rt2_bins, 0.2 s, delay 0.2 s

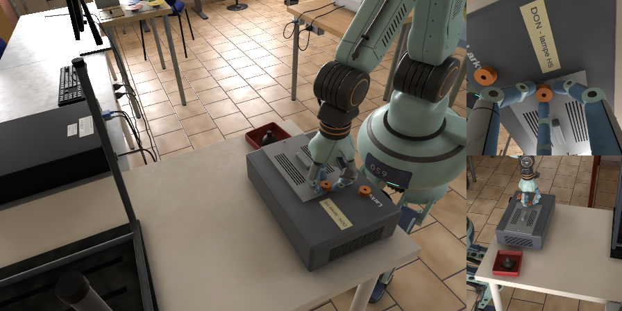R 360 -12 123, 0 0 -100, 38 -93 0, 30, tips 0 -23 146, 20 11 147, -20 11 147. Base. Camera 825 254 664, -46 -60 -65, -74 67 -9

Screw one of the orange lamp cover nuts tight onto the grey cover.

0 128 128 128 128 128 182 219 128 131 129 124 125 128 132 126 128 128 128 128
